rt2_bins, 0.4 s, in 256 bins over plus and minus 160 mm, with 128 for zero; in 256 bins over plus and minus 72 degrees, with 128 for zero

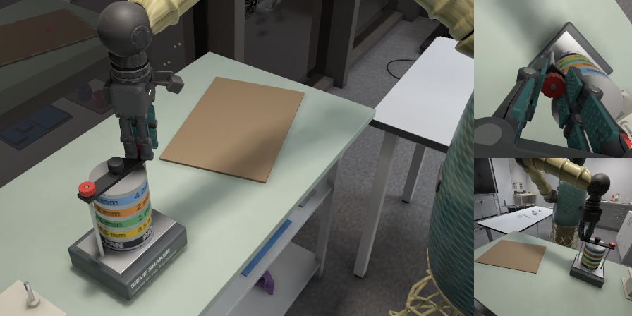R 726 135 250, -1 0 -100, -25 97 1, 24. Base. Camera 274 795 860, 28 -72 -64, -93 -37 1

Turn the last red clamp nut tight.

0 128 128 128 128 127 48 224 128 128 128
